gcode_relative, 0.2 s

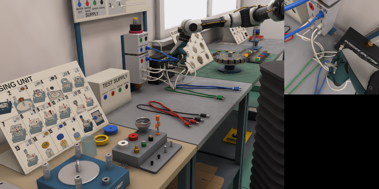R 403 -548 123, -21 37 -90, 83 -43 -37, 1, tips 18 35 105, 19 58 107, 6 45 63, -10 43 56, -22 41 51. Base. Camera 724 1053 548, -6 -94 -34, -100 8 -4

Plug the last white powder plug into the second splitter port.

G91 G1 X8.6 Y-3.0 Z4.1 A-1.6 B0.1 C-12.4 S0.0
